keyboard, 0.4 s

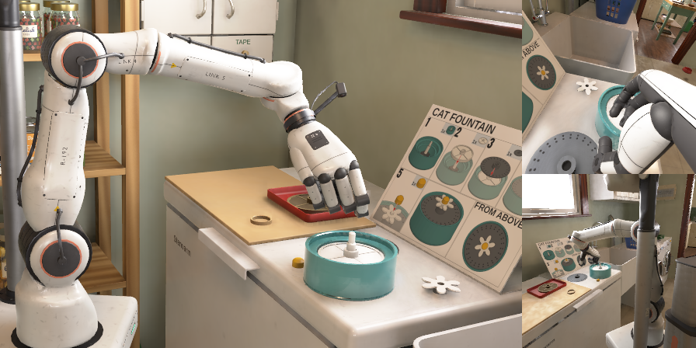R 202 494 1438, 37 92 10, 28 -1 -96, 23, tips 24 36 155, 24 98 156, 9 62 105, -14 57 94, -30 56 84. Base. Camera 596, 1 28 96, 100 -4 0

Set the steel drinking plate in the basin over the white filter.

> d14 f45 w58 i1 e4 l3
